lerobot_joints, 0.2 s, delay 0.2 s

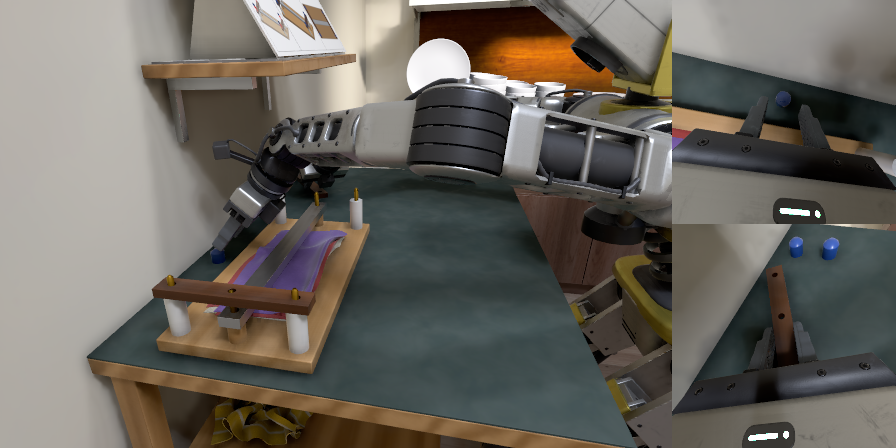R joints 92 20 -102 67 47 -92 -76, 640 -242 19, 44 -63 -64, -82 -57 0, 27. L joints 107 25 -115 72 78 -52 -124, 674 158 51, 63 0 -78, 0 -100 0, 44. Torso joints 255. Base. Camera 335 738 342, 23 -89 -39, -97 -23 -3
{"right_j1.pos": 92.4, "right_j2.pos": 19.7, "right_j3.pos": -101.8, "right_j4.pos": 66.8, "right_j5.pos": 47.4, "right_j6.pos": -92.5, "right_j7.pos": -75.5, "right_grip.pos": 24, "left_j1.pos": 107.0, "left_j2.pos": 24.9, "left_j3.pos": -115.0, "left_j4.pos": 71.9, "left_j5.pos": 78.2, "left_j6.pos": -52.3, "left_j7.pos": -124.2, "left_grip.pos": 40, "t1.pos": 255.1, "forward.pos": 0.0, "left.pos": 0.0, "turn_left.pos": 0.0}

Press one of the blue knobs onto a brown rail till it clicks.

{"right_j1.pos": 92.2, "right_j2.pos": 19.6, "right_j3.pos": -101.8, "right_j4.pos": 66.7, "right_j5.pos": 47.4, "right_j6.pos": -92.4, "right_j7.pos": -75.6, "right_grip.pos": 0, "left_j1.pos": 105.6, "left_j2.pos": 23.9, "left_j3.pos": -114.8, "left_j4.pos": 69.4, "left_j5.pos": 78.6, "left_j6.pos": -51.7, "left_j7.pos": -125.5, "left_grip.pos": 40, "t1.pos": 255.0, "forward.pos": 0.0, "left.pos": 0.0, "turn_left.pos": 0.0}
